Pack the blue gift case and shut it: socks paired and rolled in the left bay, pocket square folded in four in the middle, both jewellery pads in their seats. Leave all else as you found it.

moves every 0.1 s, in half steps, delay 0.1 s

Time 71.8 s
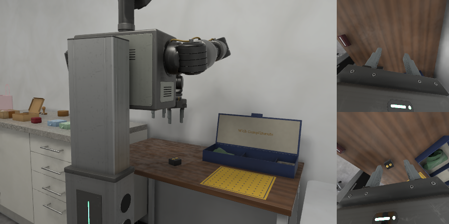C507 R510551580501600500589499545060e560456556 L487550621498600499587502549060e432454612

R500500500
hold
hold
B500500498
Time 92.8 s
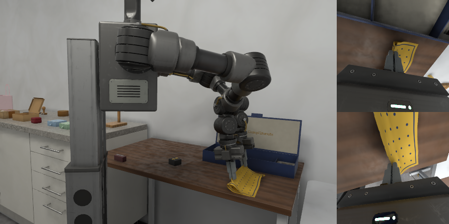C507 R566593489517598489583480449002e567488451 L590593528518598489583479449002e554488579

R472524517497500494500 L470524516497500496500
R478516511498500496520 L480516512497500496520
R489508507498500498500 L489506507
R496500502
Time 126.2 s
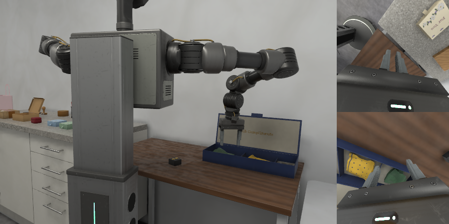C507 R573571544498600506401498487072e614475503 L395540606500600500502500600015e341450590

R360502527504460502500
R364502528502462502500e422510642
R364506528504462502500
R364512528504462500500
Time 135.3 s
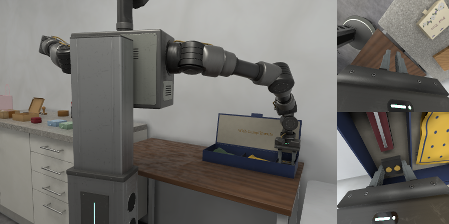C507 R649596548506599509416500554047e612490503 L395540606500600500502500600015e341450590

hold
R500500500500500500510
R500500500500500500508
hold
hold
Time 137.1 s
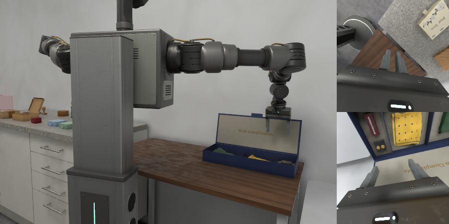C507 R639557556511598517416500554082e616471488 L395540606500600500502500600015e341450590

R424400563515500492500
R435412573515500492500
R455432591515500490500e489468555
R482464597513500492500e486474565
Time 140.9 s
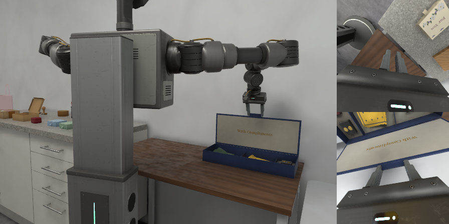C507 R618539580523590536416500554060e615467498 L395540606500600500502500600015e341450590

R446526415e508506438
R449536419
R451546423
R452556428
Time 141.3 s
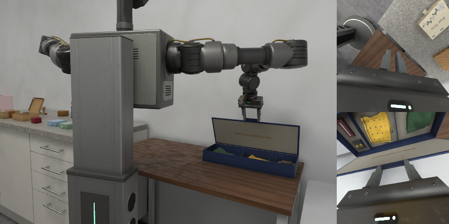C507 R608544563523590536416499554060e616469485 L395540606500600500502500600015e341450590

R456564432
R461568439500500500500
R466572448
R471574454
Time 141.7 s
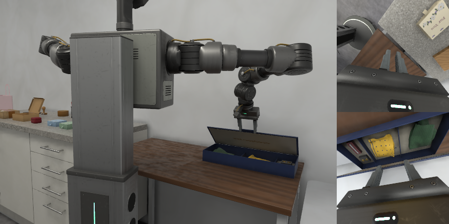C507 R600557550523590536416500554060e617474478 L395540606500600500502500600015e341450590

R476574463
R482570470
R487566476
R490560483
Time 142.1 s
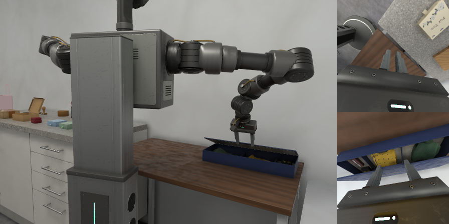C507 R595571544523590537416500554060e616479475 L395540606500600500502500600015e341450590

R493550489
R495542493498500502506
R499532494e498504516
R498524496e501502512
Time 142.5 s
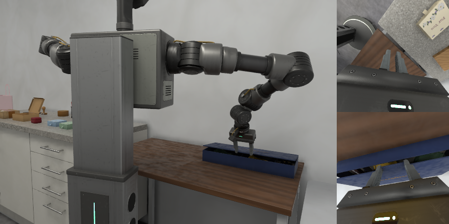C507 R594581542523590536416500554060e616483476 L395540606500600500502500600015e341450590

R500518498
R500514498
R500512498
R500508498
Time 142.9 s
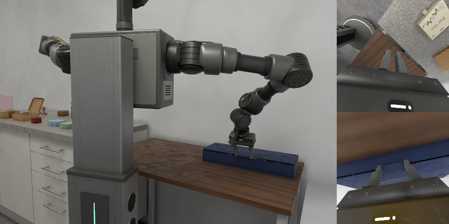C507 R594584541523590536416500554060e616483478 L395540606500600500502500600015e341450590

R500506500
R500504500
R500504500
R500506500
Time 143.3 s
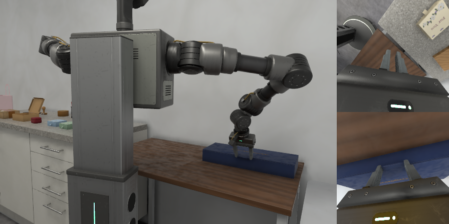C507 R594585541522590536416500554060e616484478 L395540606500600500502500600015e341450590

R500508498
hold
R500510498
R500510498498500500516
hold
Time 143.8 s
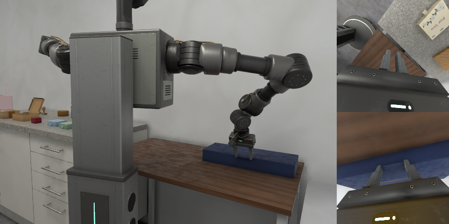C507 R594585541523590537416500554060e616484478 L395540606500600500502500600015e341450590

hold
R498510502
hold
hold
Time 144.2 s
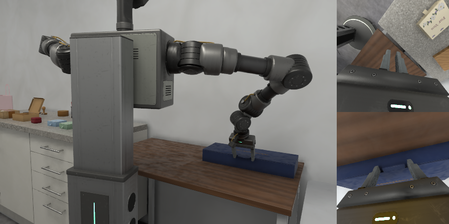C507 R594586541523590536416500554076e616485479 L395540606500600500502500600015e341450590

R500496500498500502500
R498484496496498503500
R495466493491496505500
R491448491485494508500
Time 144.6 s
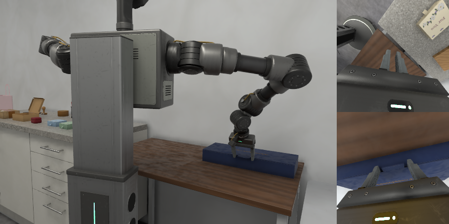C507 R593585541522591535415500553076e616484479 L395540606500600500502500600015e341450590

R496434498478492511524
R510426513472490515500
R526430535466486516500
R539440557464484518500
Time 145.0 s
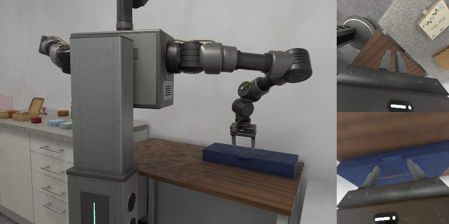C507 R593573541513596524412500548078e616478480 L395540606500600500502500600015e341450590

R541454561466486516500
R532466552474490511500e488472583
R518478532485494506500
R508488513
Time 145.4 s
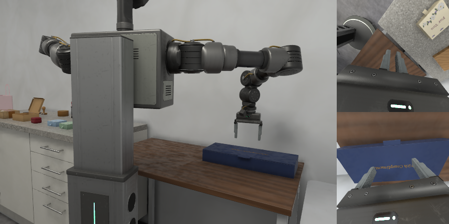C507 R600564551501600503408500540100e615472495 L395540607500600500502500600015e341450590

hold
hold
hold
R500500502
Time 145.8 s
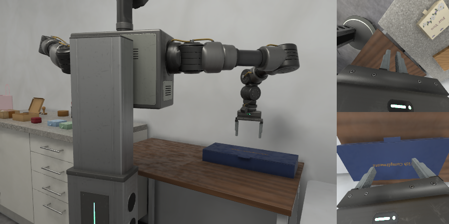C507 R601562553500600501408500539100e615471498 L395540606500600500502500600015e341450590

R500500502
hold
hold
hold
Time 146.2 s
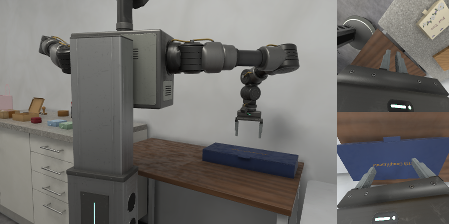C507 R601562553500600501408500539100e615471498 L395540606500600500502500600015e341450590

hold
hold
hold
R498480498498500500510 L500498500500500500540
R497458496e501474494 L500498500500500500540
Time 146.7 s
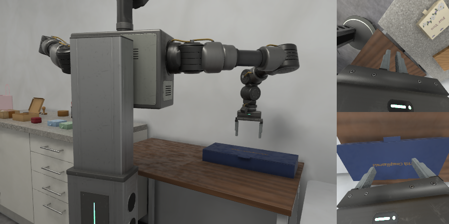C507 R601562553500600500408500539100e615471498 L395540606500600500502500600015e341450590

R495430493500500500500e499450488 L500498500500500500540
R493414489e498444484 L498498500500500500540
R493420491e498448484 L498496498500500500540
R497442492e497462488 L498498498500500500540
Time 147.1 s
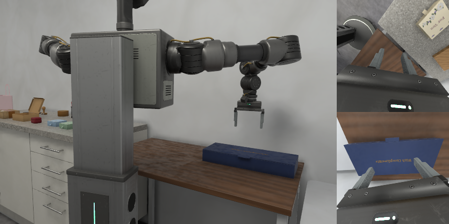C507 R600548552500600500408500538110e615463496 L395540606500600500502500600055e341450590

R500470496e496476498 L502498500500500500540
R500490500 L502500502500500500534
hold
hold
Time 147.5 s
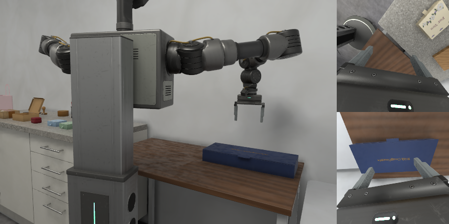C507 R600542551500600500408500538110e614458494 L395540606500600500502500600110e341450590

hold
hold
hold
hold
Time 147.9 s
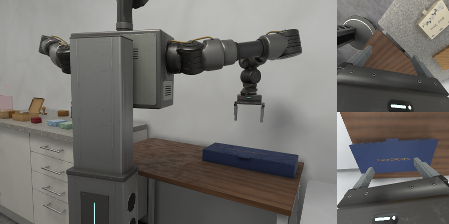C507 R600542551500600500408500538110e614458495 L395540606500600500502500600110e341450590

hold
hold
hold
hold
